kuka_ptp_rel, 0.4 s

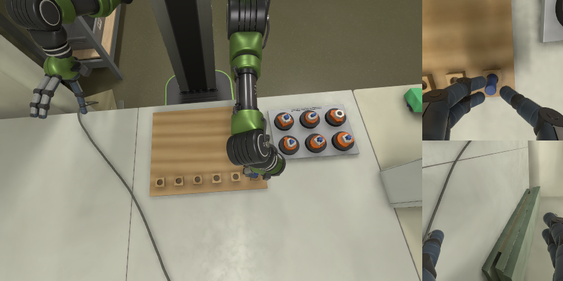R joints 14 -17 139 0 -103 0, 460 -317 255, 82 -21 -53, 51 -13 85, 126, tips 0 -75 146, 12 74 147, -12 74 147. L joints -6 27 62 -36 -86 -94, 638 222 69, -1 -6 -100, 21 98 -6, 18, tips 0 18 145, 12 -17 146, -12 -17 146. Torso joints 645. Base. Camera 771 99 742, -36 -3 -93, 7 100 -6

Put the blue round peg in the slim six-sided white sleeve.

L: PTP_REL {A1 0.02, A2 0.08, A3 -0.53, A4 -0.02, A5 0.37, A6 0.26}
L: GRIP(13.2)
L: SET_thumb({thumb_x 0.0, thumb_y -3.5, thumb_z 0.0})
L: SET_index({index_x 0.0, index_y 2.3, index_z 0.0})
L: SET_middle({middle_x 0.0, middle_y 2.9, middle_z -0.1})
